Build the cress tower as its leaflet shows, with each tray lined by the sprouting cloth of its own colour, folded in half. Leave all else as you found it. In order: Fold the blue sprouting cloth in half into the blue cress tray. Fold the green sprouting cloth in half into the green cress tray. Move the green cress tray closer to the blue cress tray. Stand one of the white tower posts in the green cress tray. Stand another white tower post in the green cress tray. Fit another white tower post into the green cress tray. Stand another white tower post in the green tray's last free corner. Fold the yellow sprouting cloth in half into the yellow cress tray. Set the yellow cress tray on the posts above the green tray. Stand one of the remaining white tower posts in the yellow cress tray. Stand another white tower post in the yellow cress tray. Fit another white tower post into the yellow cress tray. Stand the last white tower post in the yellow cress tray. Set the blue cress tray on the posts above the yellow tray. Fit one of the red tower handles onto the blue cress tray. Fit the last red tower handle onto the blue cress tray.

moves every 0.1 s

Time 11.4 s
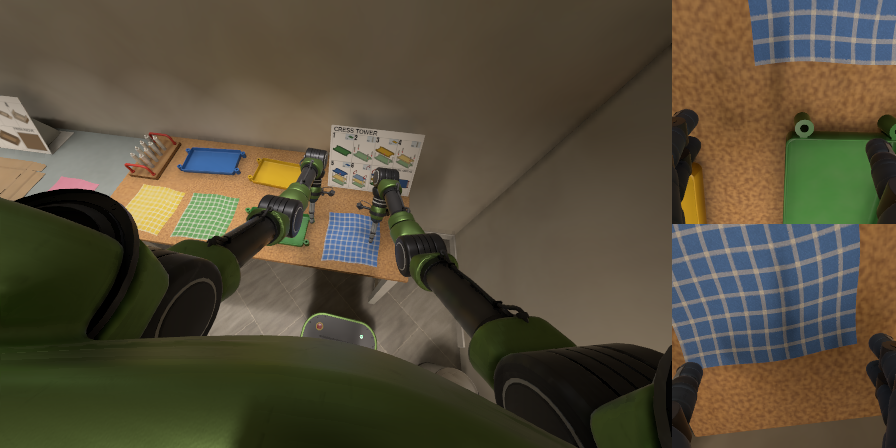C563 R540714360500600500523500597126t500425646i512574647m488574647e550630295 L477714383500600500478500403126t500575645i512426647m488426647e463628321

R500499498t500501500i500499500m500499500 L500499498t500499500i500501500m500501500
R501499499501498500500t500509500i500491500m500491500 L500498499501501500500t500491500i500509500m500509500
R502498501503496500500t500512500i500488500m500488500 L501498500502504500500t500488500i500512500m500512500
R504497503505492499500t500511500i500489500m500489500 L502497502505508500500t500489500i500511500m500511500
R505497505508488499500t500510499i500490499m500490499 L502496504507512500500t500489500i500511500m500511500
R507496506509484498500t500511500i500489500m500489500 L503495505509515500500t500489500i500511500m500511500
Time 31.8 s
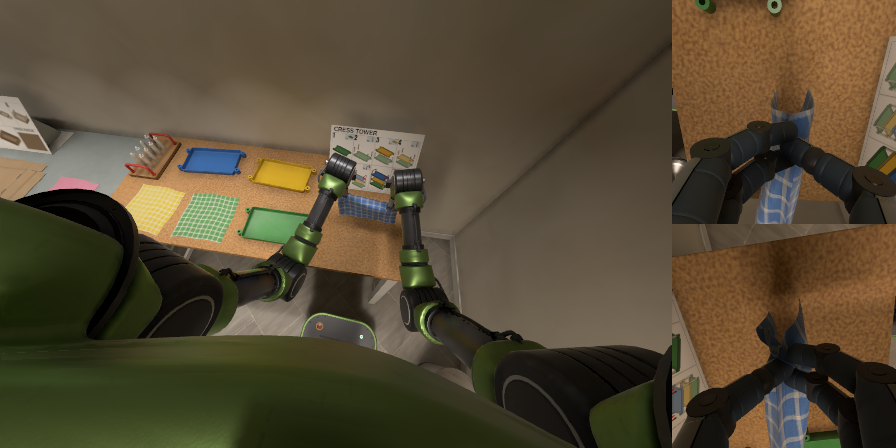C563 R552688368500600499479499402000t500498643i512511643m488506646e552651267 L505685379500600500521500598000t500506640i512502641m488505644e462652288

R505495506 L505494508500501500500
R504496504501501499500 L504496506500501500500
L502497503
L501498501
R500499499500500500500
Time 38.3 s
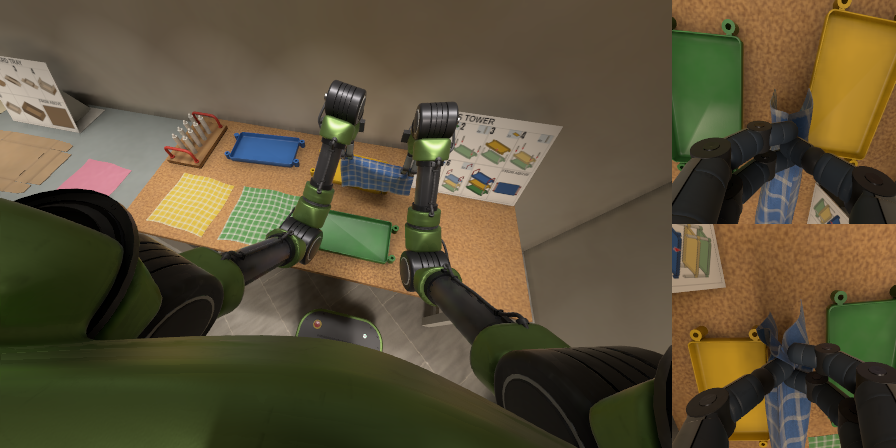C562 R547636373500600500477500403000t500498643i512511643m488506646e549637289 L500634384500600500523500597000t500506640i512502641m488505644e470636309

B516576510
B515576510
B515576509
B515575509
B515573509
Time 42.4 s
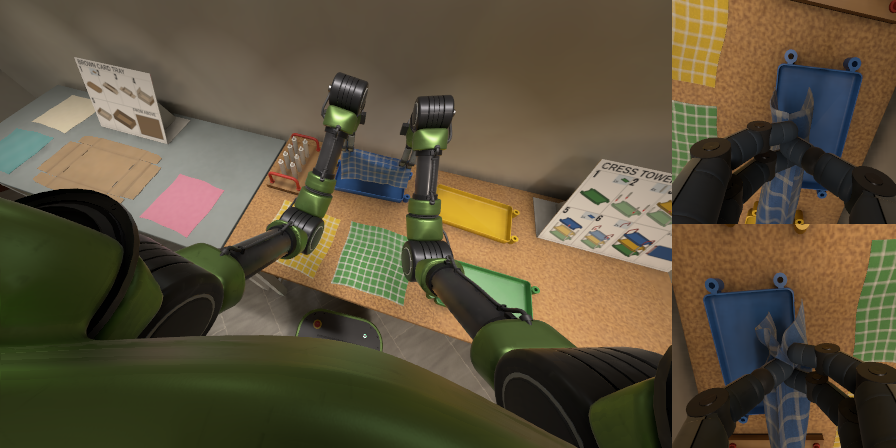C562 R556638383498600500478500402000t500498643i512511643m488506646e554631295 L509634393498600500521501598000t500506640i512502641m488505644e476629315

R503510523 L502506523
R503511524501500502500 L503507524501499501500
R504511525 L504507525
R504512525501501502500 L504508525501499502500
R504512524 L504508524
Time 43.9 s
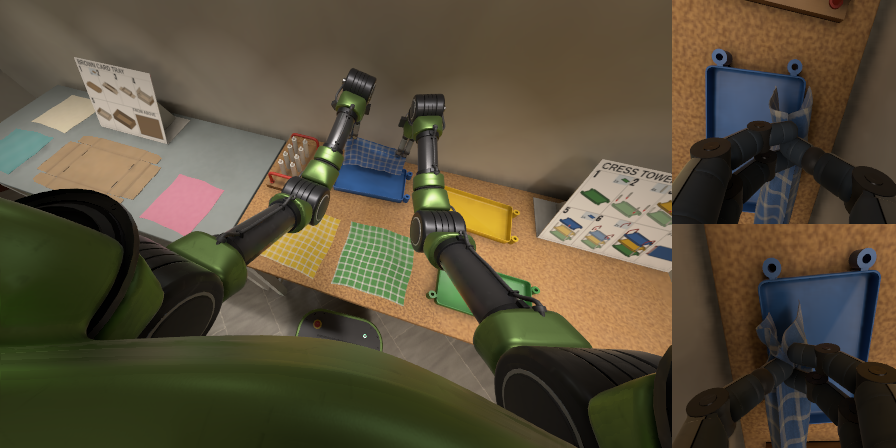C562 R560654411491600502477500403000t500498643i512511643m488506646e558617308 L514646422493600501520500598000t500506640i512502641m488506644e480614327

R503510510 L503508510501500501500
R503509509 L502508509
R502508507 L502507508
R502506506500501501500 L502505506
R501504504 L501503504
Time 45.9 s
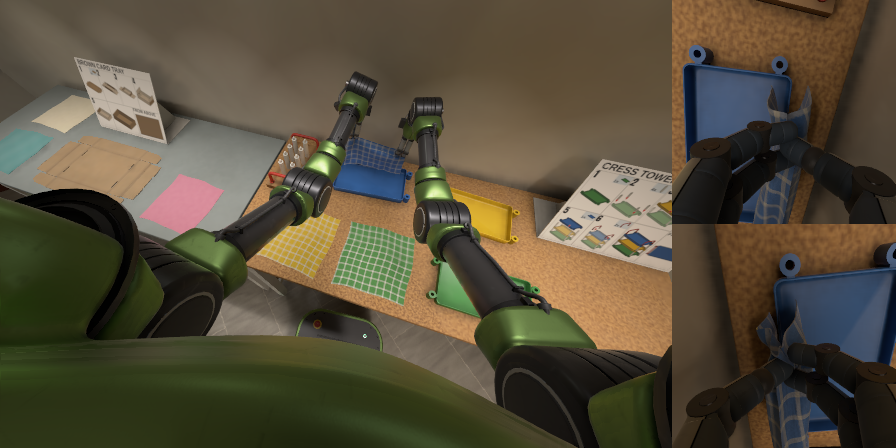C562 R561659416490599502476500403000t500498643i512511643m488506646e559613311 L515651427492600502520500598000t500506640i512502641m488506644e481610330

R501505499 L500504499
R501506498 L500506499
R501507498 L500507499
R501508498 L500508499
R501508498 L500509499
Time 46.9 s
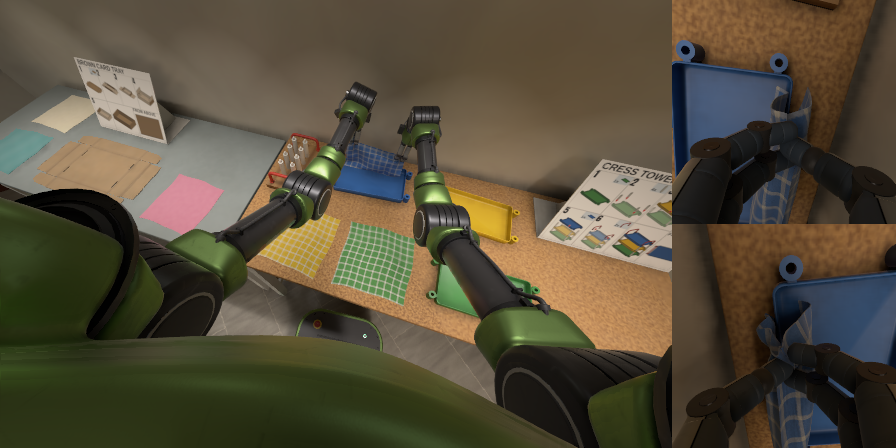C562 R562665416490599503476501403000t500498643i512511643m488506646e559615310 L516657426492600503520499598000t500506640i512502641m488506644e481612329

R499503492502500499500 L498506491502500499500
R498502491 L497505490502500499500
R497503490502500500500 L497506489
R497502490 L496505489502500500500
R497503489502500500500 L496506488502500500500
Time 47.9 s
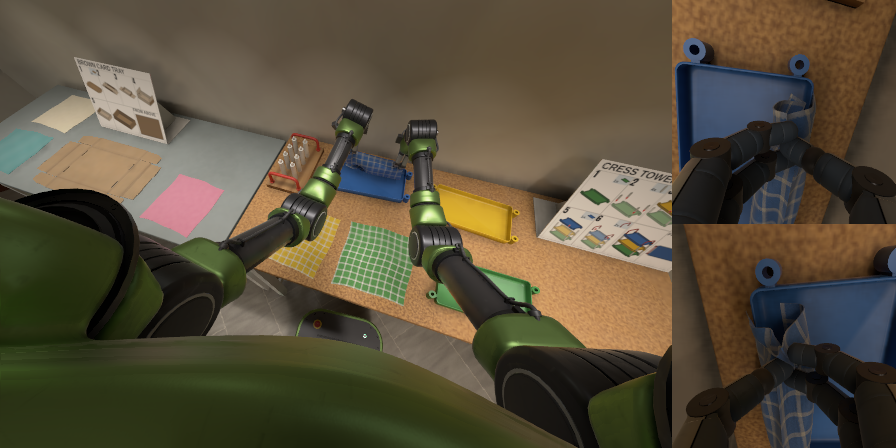C562 R560668409492599509477506403000t500498643i512511643m488506646e558625301 L514663419494599508519493598000t500506640i512502641m488506644e478623320

R498504491502499498500 L497506490502500499500
R498504491502499498500 L497505490502500499500
R498503491502499498500 L497506490502500498500
R498503491502500498500 L497505490502500498500
R498503491502500498500 L497505490502500498500
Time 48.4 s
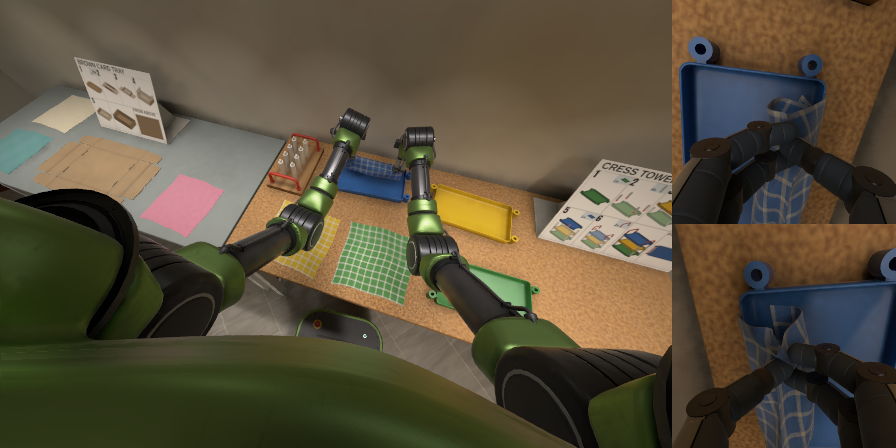C562 R560670406494599511478510403000t500498643i512511643m488506646e557629297 L513665415496599511519490598000t500506640i512502641m488506644e476628316

R498503490502500498500 L497504490502500499500
R498504490502499498500 L497505490502500499500
R498503491502499498500 L497505490502500499500
R498504492501499498500 L497505490502499499500
R498502493501499498500 L497504491502499499500
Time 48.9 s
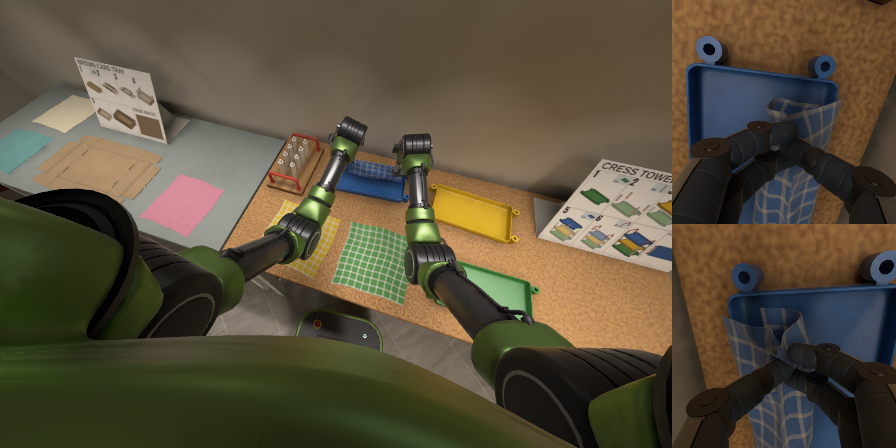C562 R559672403497599514479513403000t500498643i512511643m488506646e556633293 L512668412497599513519487597000t500506640i512502641m488506644e474633311

R498502493 L498503493
R498502494501500499500 L498502494501500499500
R499501496501500499500 L499501496
L499500497
hold
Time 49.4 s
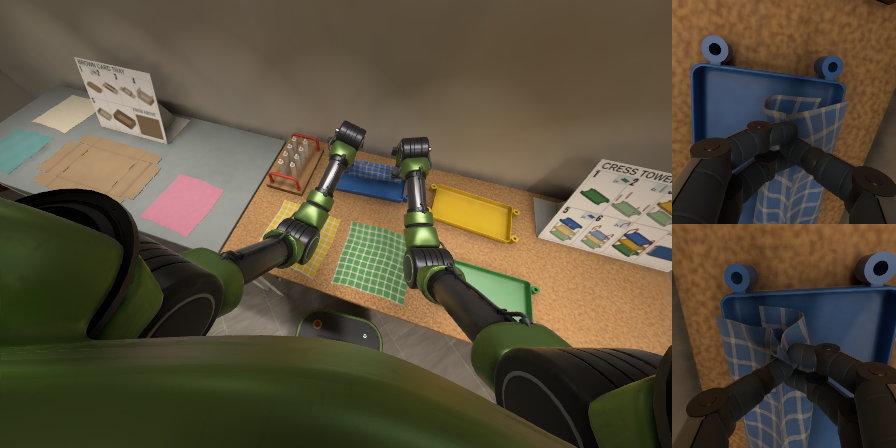C562 R559673402498599515480514403000t500498643i512511643m488506646e556634291 L512669410498599515518486597000t500506640i512502641m488506644e473635309

hold
R500500497 L499500498
L499501497
R499500495 L499502496501500500500
R499500494501500499500 L498502495
R498501493 L498503495502501499500
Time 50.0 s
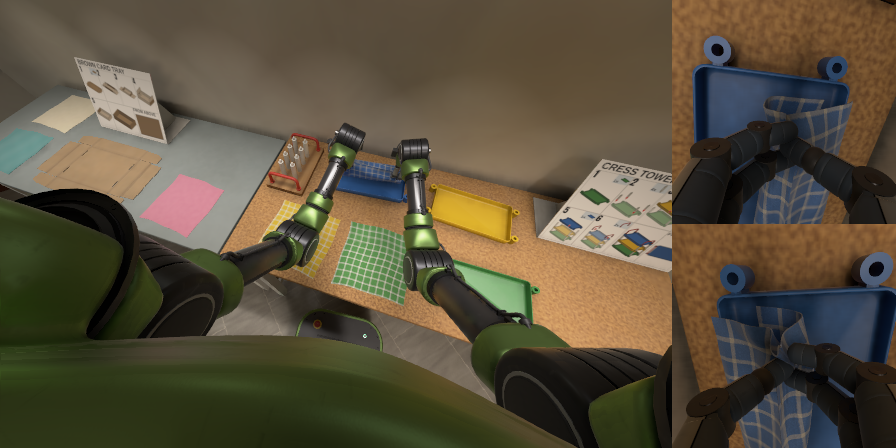C562 R558673400499599515480515403000t500498643i512511643m488506646e556635290 L511670409498599515518485597000t500506640i512502641m488506644e472636308

R498502492502501499500 L498503494
R498502491 L497505493
R498503491502501499500 L497506492501500499500
R498504491 L497507492502500499500
R498504491501501498500 L498507493502501498500
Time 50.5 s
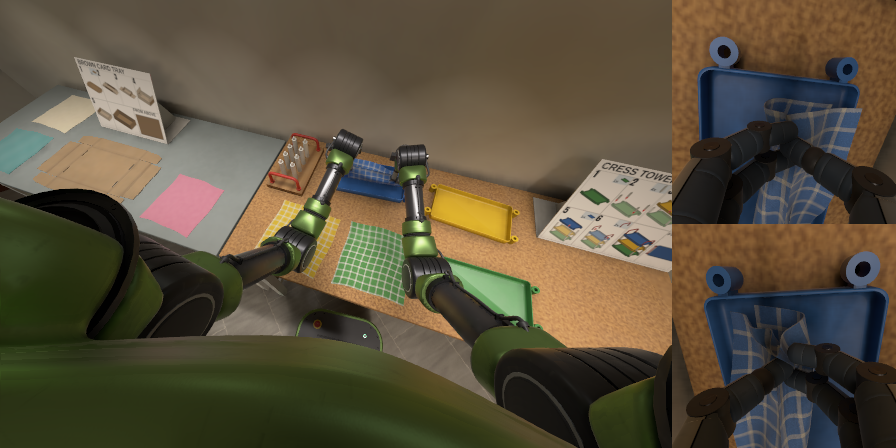C562 R558675398500598517479517404000t500498643i512511643m488506646e555638286 L510672407500598517519483597000t500506640i512502641m488506644e470638304

R498504491501501498500 L498507493
R497504491 L498507494501501499500
R497504492502500499500 L497507494502501499500
R498504492502500499500 L497508494
R498506492502501499500 L498508494502501499500
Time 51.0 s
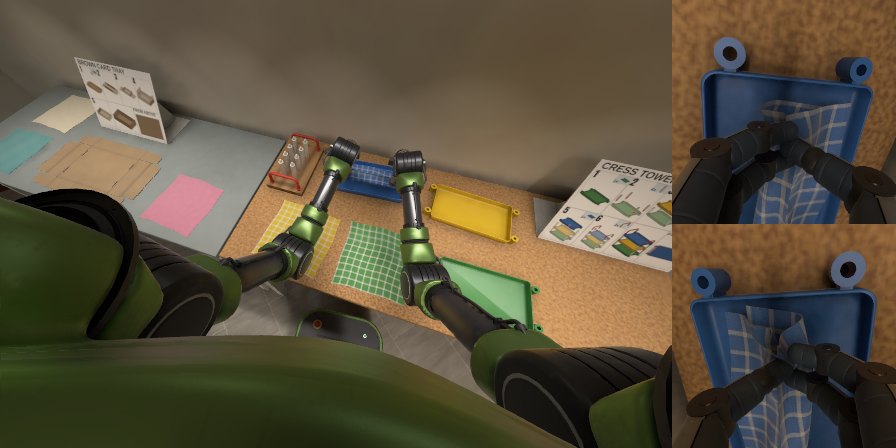C562 R557676395502598519478519404000t500498643i512511643m488506646e554640282 L510675405502598519520481596000t500506640i512502641m488506644e468641301

R498506492 L498507494
R498506493501501498500 L498508494501501498500
R498506493501501498500 L498508494
R498507494 L498508495501501498500
R498506494501501499500 L498507496
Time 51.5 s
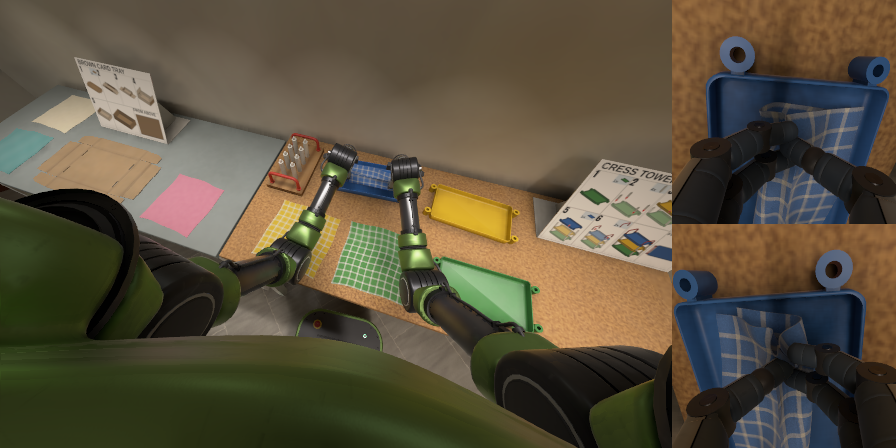C562 R556679392504598520478521405000t500498643i512511643m488506646e554642279 L509678403504598520521479596000t500506640i512502641m488506644e467642298

R499506495501501499500 L498507496
R499505496 L499505497501500499500
R499504496501500499500 L499504497
R499503497 L499502498
hold
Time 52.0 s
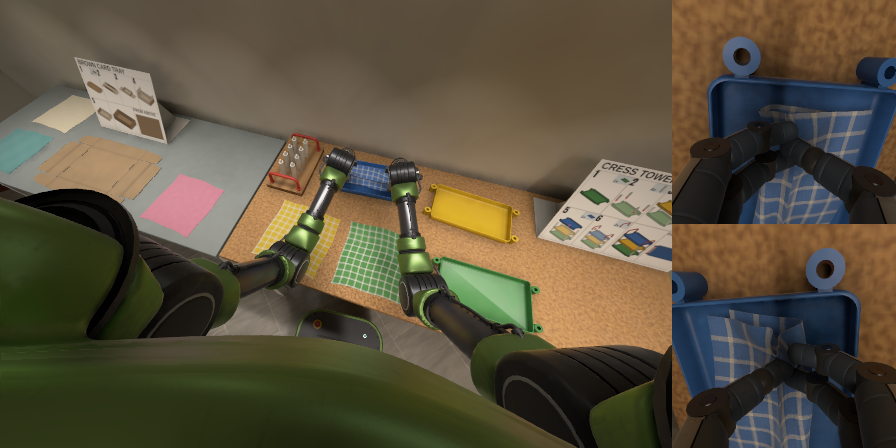C562 R556682391505597522477522405000t500498643i512511643m488506646e553643277 L509681402505598521521478595000t500506640i512502641m488506644e466644296

hold
L500500499
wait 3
Rt500523484i500489496m500477487 Lt500485491i500509495m500514490
Rt500506495i500498500m500492495 Lt500498499i500496501m500497498
Rt500485501i500509503m500511499 Lt500513505i500480505m500483502
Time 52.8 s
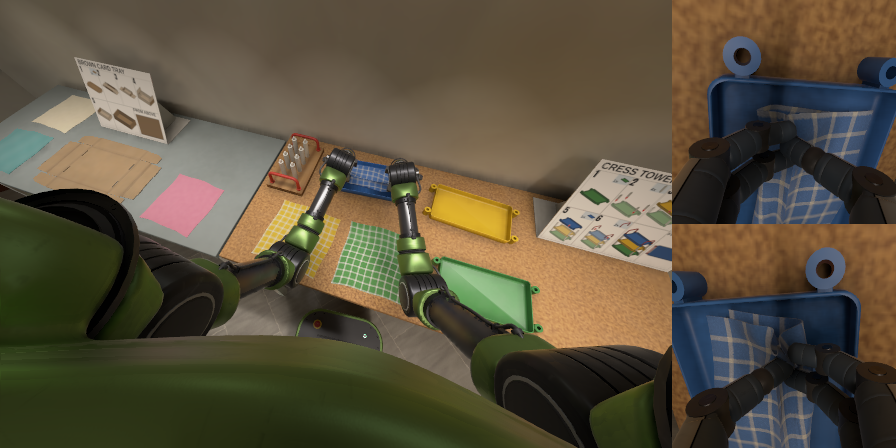C562 R556682391505597522477522405000t500498643i512511643m488506646e553643276 L509681402505598522521478595000t500506640i512500642m488505643e466644296

Rt500477502i500512504m500518500 Lt500519506i500477505m500477503
Rt500475503i500513504m500520501 Li500480504m500479503
Rt500485502i500507502m500512501 Lm500483502
Rt500495500
Rt500501500m500501500 Li500498500
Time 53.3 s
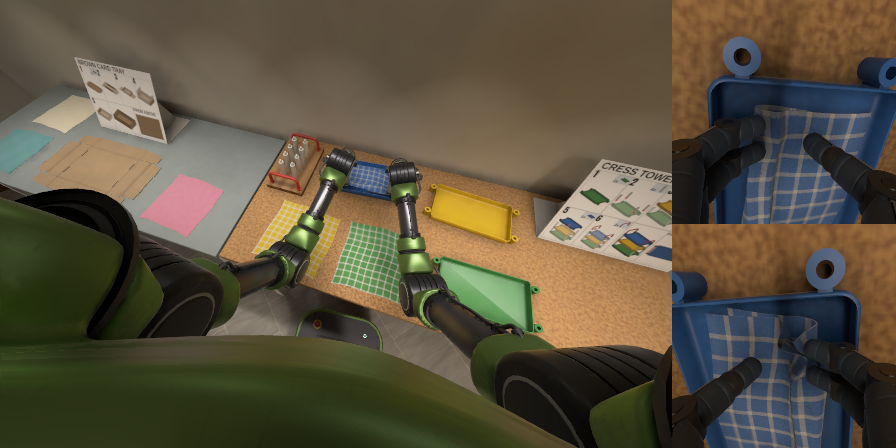C562 R556682391505597522477522405033t500474645i512524647m488524646e553643276 L509681402505598522521478595030t500524646i512477647m488478647e466644296

Rm500499500
Rt500501500
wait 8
R500498499 L500498499
R500497499499500500500 L500497498
R500494498498500500500 L500494498499500500500
R500492498497500501500 L499492497497500501500
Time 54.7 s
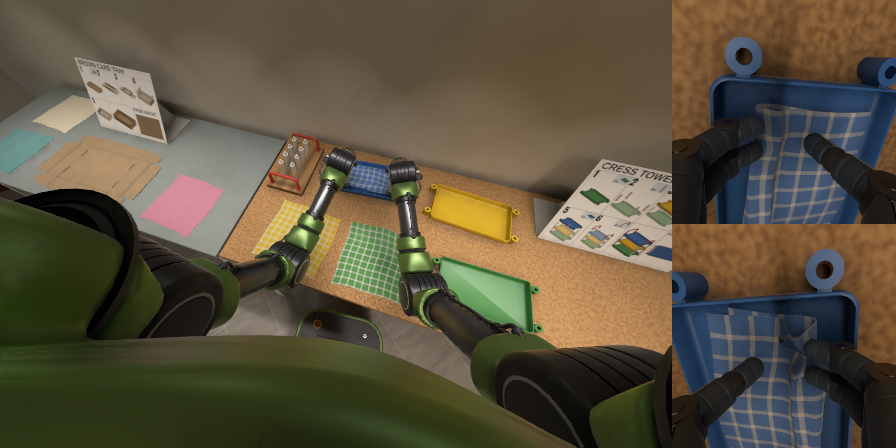C562 R556681391505598521477521405031t500475645i512524647m488523646e553643277 L509680402505598521521478595031t500524646i512476647m488476647e466644296

R499489497496500501500 L499489497496500501500
R499487496495500502500 L499487497495500502500
R499485496494500502500 L499485497494500502500
R499484496494500502500 L499484496493500502500
R499483496494500501500 L499483496493500501500
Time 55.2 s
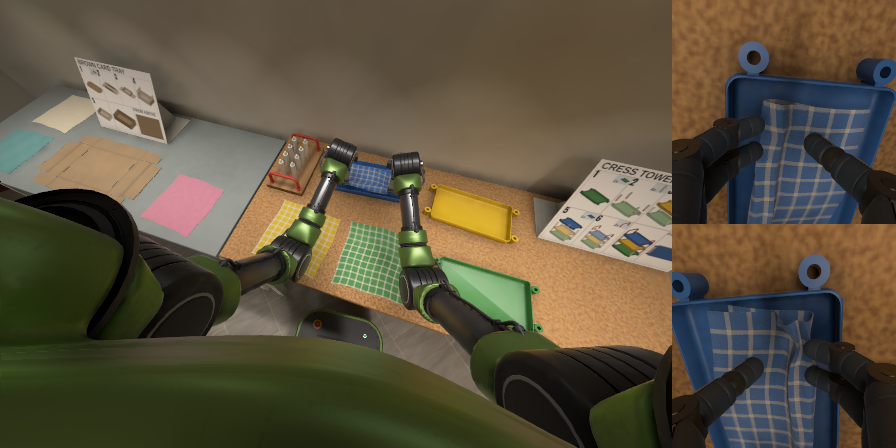C562 R555676390503599513477514404031t500475645i512524647m488523646e554641280 L508675401503599513521486597031t500524646i512476647m488476647e467642299

R499483496493500501500 L499482496493499501500
R499483496493500501500 L499483496493499501500
R499483496493500502500 L499483496494499502500
R499485496494500502500 L499484496494500502500
R500486496495500502500 L499486496495500502500
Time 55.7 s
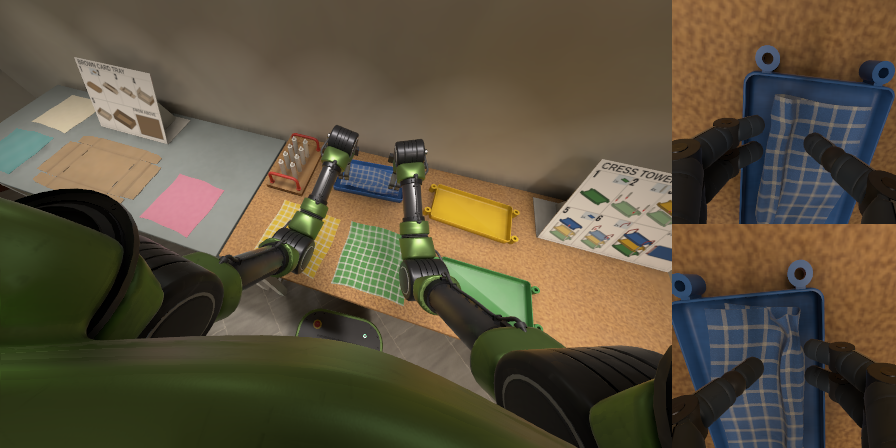C562 R555669388501600504477504403031t500475645i512524647m488523646e554639285 L508669399501600504521496598031t500524646i512476647m488476647e469639304

R500488497496500501500 L500488497495500501500
R500491497496500501500 L500491498
R499494498 L500494498
L500497498499500500500
R500498499
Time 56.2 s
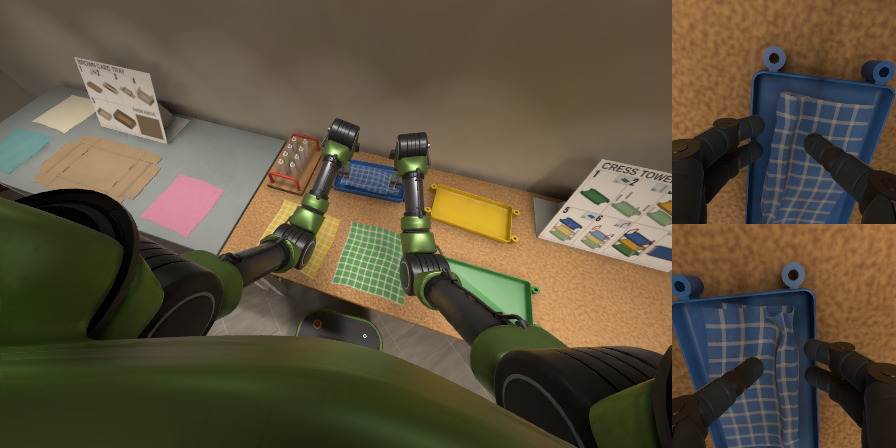C562 R555667387500600500477500403031t500475645i512524647m488523646e554637287 L508666399500600501521499598031t500524646i512476647m488476647e470637306

hold
L500499499
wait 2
R500500501
R501501503
R502502507
R503503510499500500500
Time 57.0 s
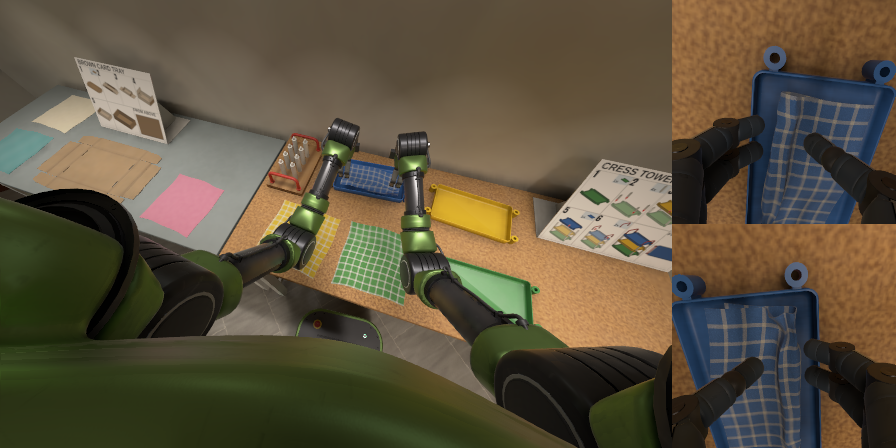C562 R555667389500600500477500403031t500475645i512524647m488523646e554636288 L508666399500600500521500598031t500524646i512476647m488476647e470637306

R504505513
R505507515499500500500
R505509515499500500500
R505510515
R504510514499500500500
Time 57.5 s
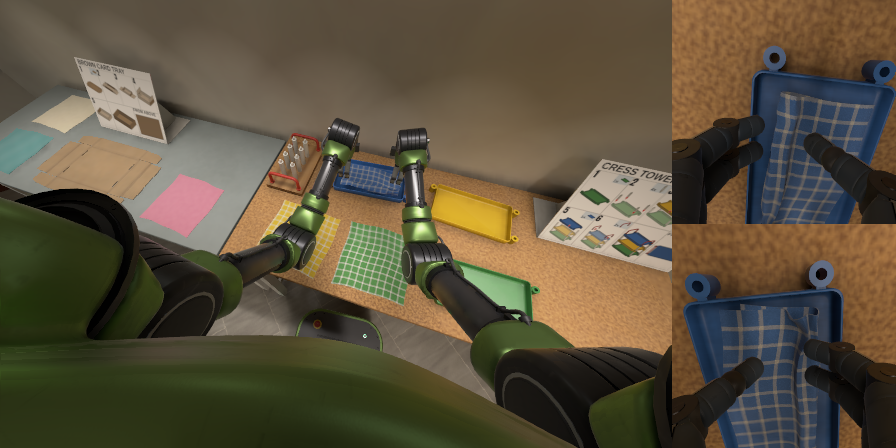C562 R557670395500600498477498403031t500475645i512524647m488523646e555632294 L508666399500600500521500598031t500524646i512476647m488476647e470637306

R504511512
R503512511
R503513509499500501500
R503514508
R502515507
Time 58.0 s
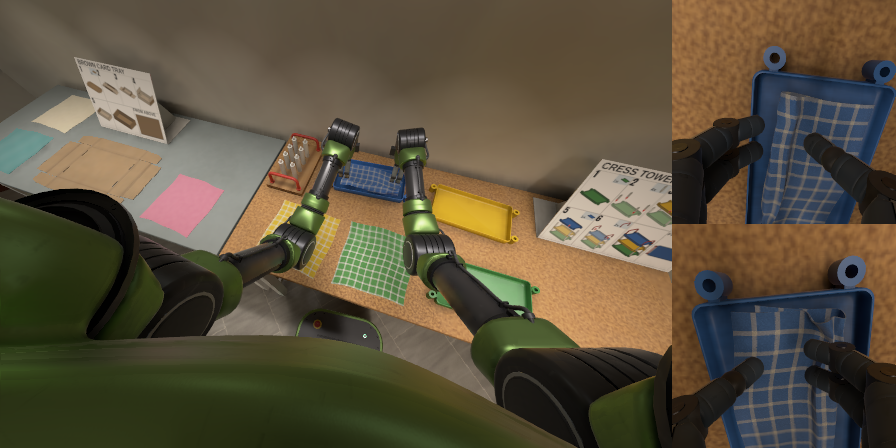C562 R558676399499600496477496403031t500475645i512524647m488523646e555628298 L508666399500600500521500598031t500524646i512476647m488476647e470637306

R502516506
R501516505
R501516503
R500515502
R500512501
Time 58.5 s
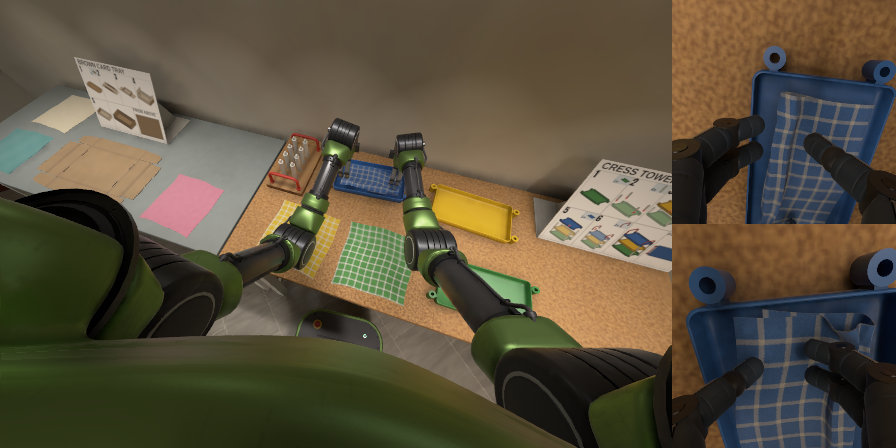C562 R559682402499600496477496403031t500475645i512524647m488523646e556627300 L508666399500600500521500598031t500524646i512476647m488476647e470637306

R500508500
R500504498
R500501497
R499500495
R499500494
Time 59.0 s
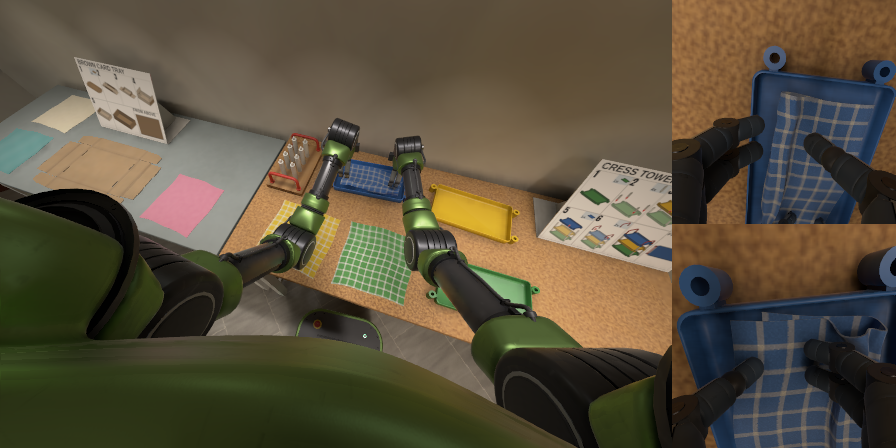C562 R559685402499600496477496403031t500475645i512524647m488523646e556627300 L508666399500600500521500598031t500524646i512476647m488476647e470637306

R498500493
R498500492
R498500491
R498499490
R498499490
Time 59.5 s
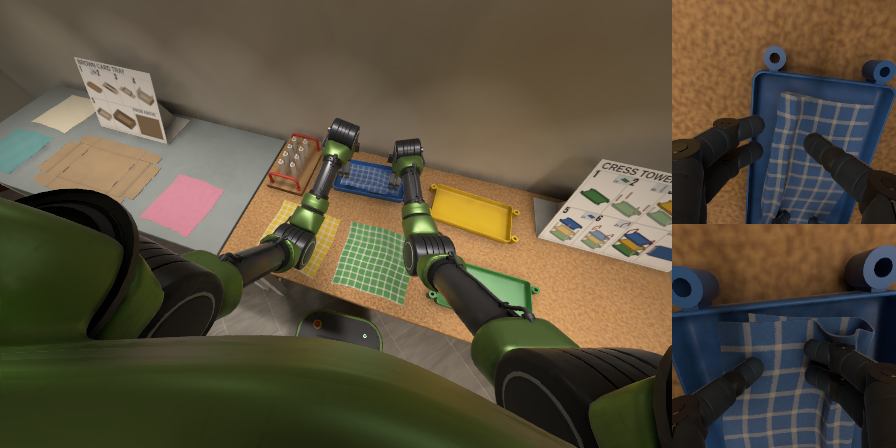C562 R558685399499600496477496403031t500475645i512524647m488523646e555630297 L508666399500600500521500598031t500524646i512476647m488476647e470637306

R498499490
R498499491
R498500491
R497500490
R497500490
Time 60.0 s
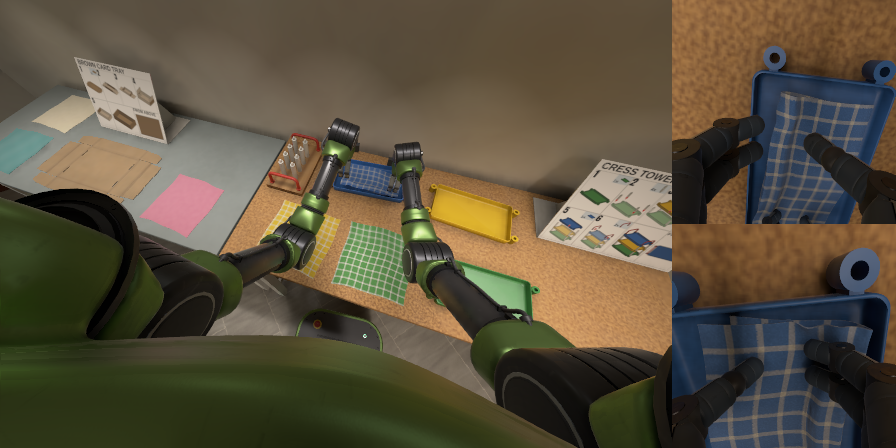C562 R557685395499600496477496403031t500475645i512524647m488523646e555632293 L508666399500600500521500598031t500524646i512476647m488476647e470637306

R498499490
R498500491
R498500492
R498499493
R498499494
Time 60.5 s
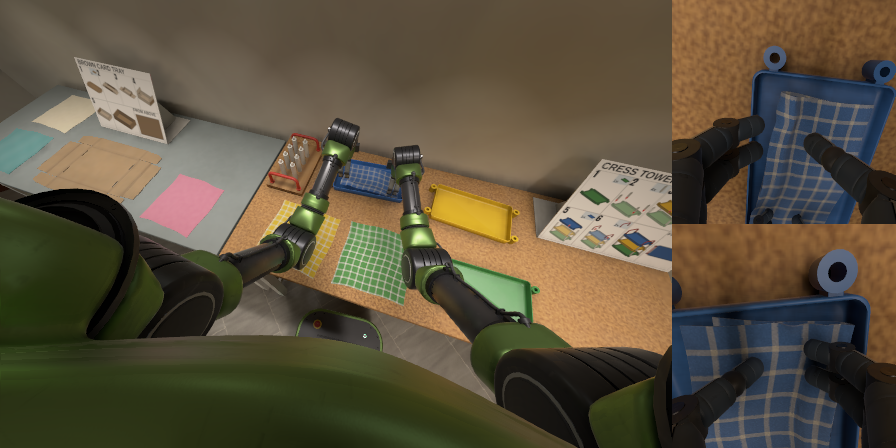C562 R557685392499600496477496403031t500475645i512524647m488523646e555635291 L508666399500600500521500598031t500524646i512476647m488476647e470637306

R499500495
R499500496
hold
hold
hold
R500496499t500496500i500504499m500504500 Lt500504500i500496500m500496500
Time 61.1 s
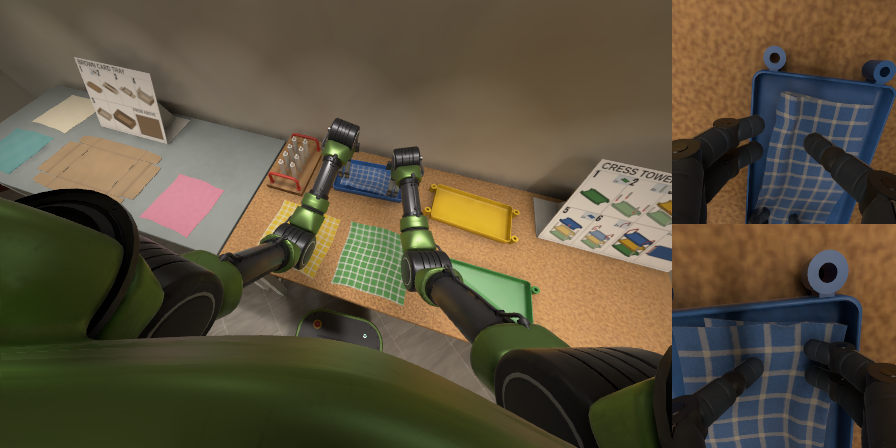C562 R556686391499600496477496403031t500475645i512524647m488523646e555635289 L508666399500600500521500598031t500524646i512476647m488476647e470637306

R500493499501500499500t500491500i500508499m500509500 Lt500509500i500491500m500491500
R500489500t500492500i500508500 L499498499
R500487500 L499498498
R500484500501500500500
R500481500 L500498497
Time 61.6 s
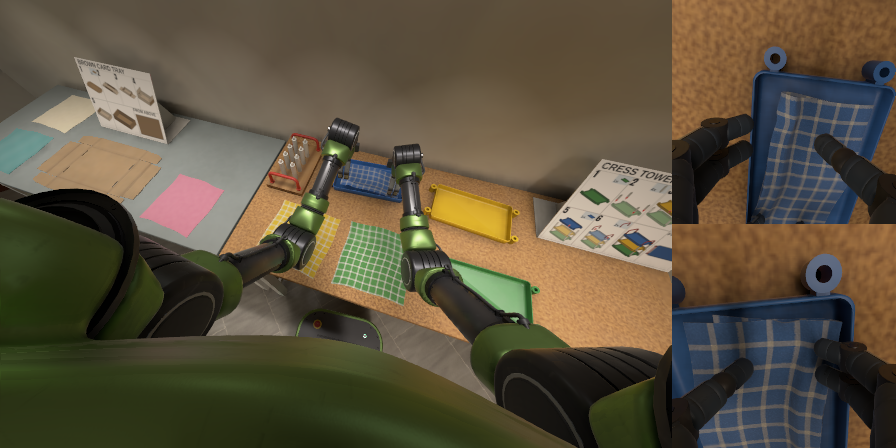C562 R556682392500600497477497403048t500467645i512532647m488532646e554635289 L508666399500600500521500598048t500533646i512468647m488468647e470637306

R500479499501500500500 L500498496
R500478500502501500500 L500497495
R500479499 L499498494
R500480498 L499498492500501500500
R500483495501500499500 L499499489
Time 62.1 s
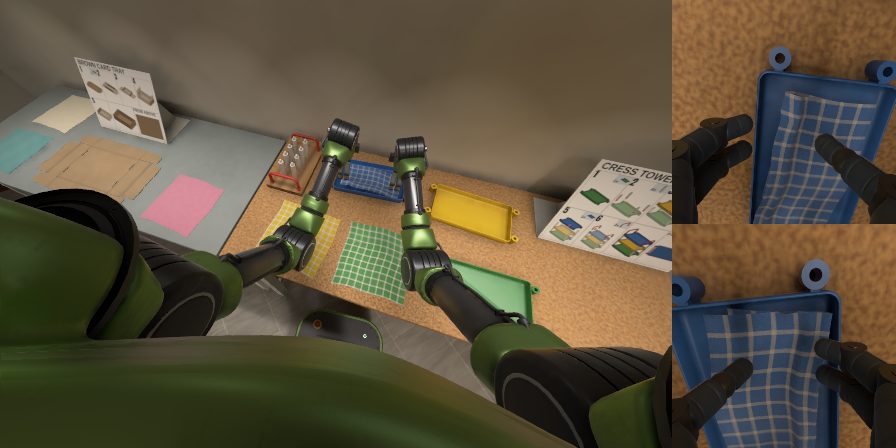C562 R556674392500600499476499403048t500467645i512532647m488532646e554635290 L508665397500600500521500598049t500533646i512468647m488467647e470638305

R500485490 L500499485
R500488479501501500500 L500500478500501500500
R500489468 L501500470500502500500
R501490456 L502500462
R501491447500501500500 L503500456
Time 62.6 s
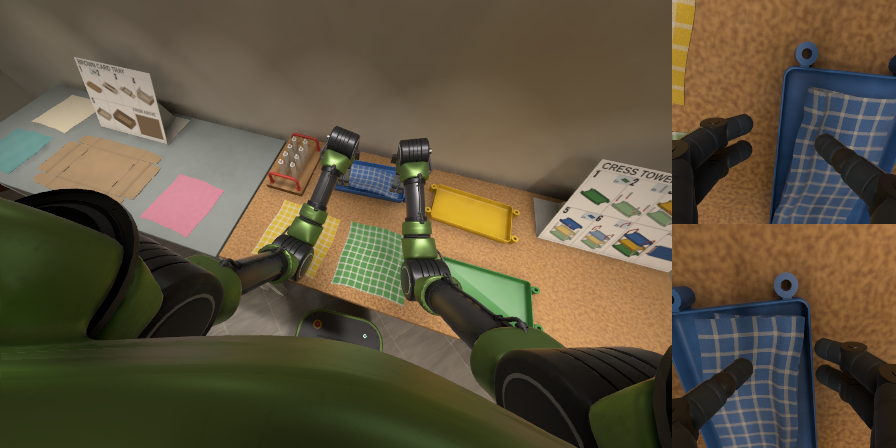C562 R557669383500600501475501403048t500467645i512532647m488532646e554640283 L508666388500600500523499597049t500533646i512468647m488467647e468642298

R501492441 L503500452500501500500
R500493438499501500500 L503500451500502500500
R500495438499501500500 L503501451
R500496440499502500500 L503501452
R501498445 L503502454499501500500
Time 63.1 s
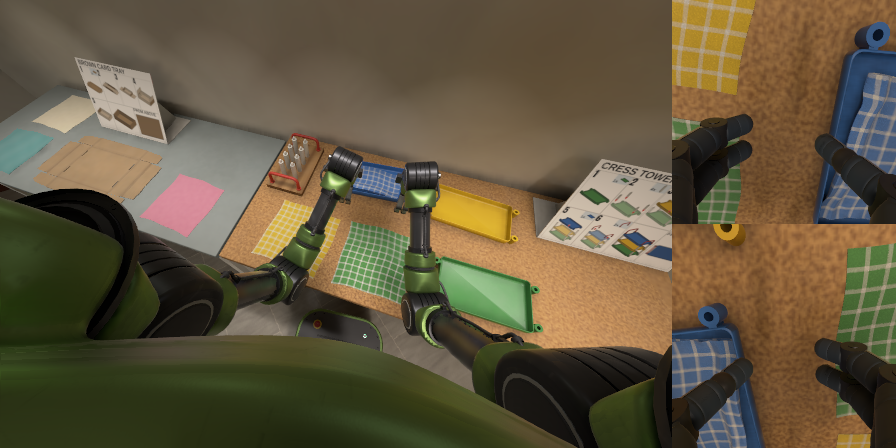C562 R557666360500600501474501404049t500467645i512532647m488532646e555648264 L510666369501600501525499597049t500533646i512468647m488467647e464648285

R501500449 L502502456499501501500
R501503450 L502504457499502501500
R501505450499501500500 L502506456
R501508449 L502509455499502500500
R500510449499501500500 L502510453
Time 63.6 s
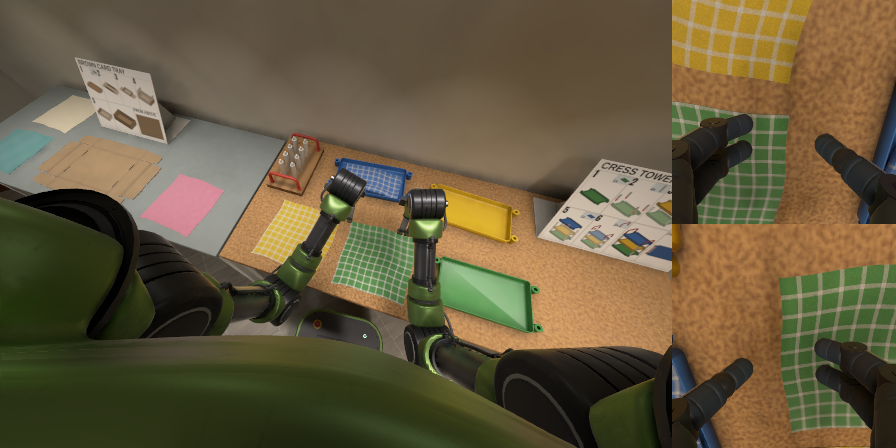C562 R558668339500600500472500404049t500467645i512532647m488532646e555653246 L511668352500600500527500596049t500533646i512468647m488467647e459651274

R500512450 L502512454
R500513453499501500500 L502513456499501500500
R501514457 L501514460
R501515462499501500500 L501514465499502500500
R501515468 L501514471
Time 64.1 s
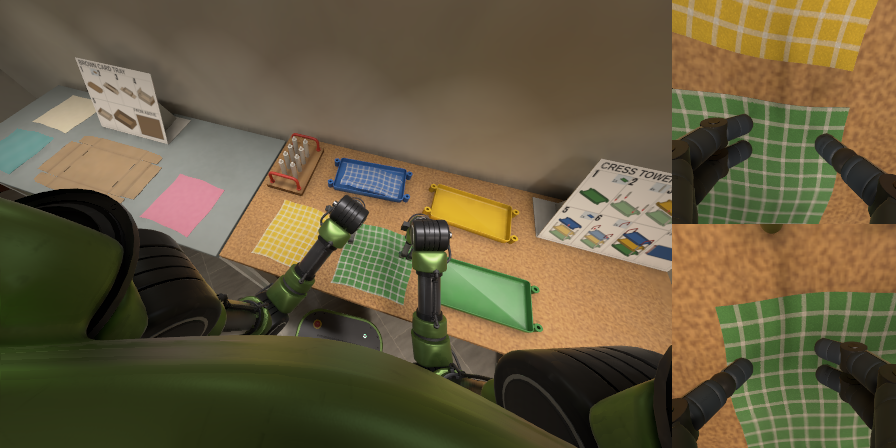C562 R558673321500600500471499404049t500467645i512532647m488532646e556653226 L512673335500600499528501596049t500533646i512468647m488467647e452653263

R500514475 L501514477
R500513483 L500513484
R499512490 L500512490500501500500
R499511494 L499511494
R499511496 L500511497
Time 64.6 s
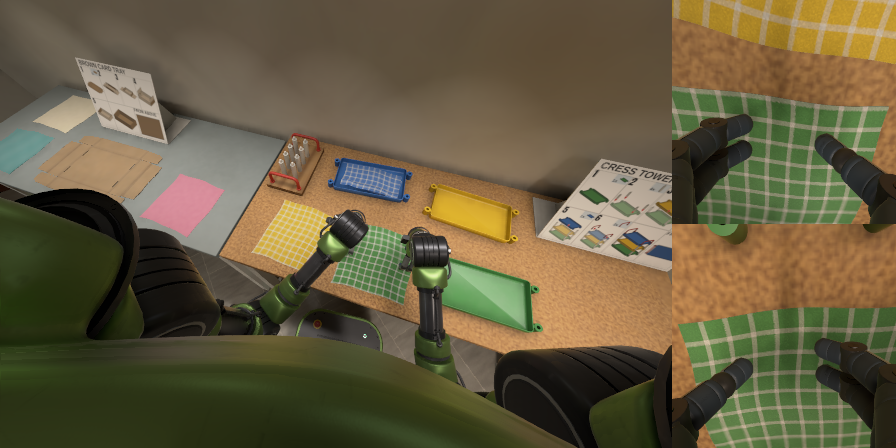C562 R558678315500600499471499404049t500467645i512532647m488532646e557651217 L512678329500600499529501596049t500533646i512468647m488467647e447653259

R500510497 L500510497
R500510497 L499510497
R500510497 L499510497
R499511497 L499510498
R499510498 L500510498
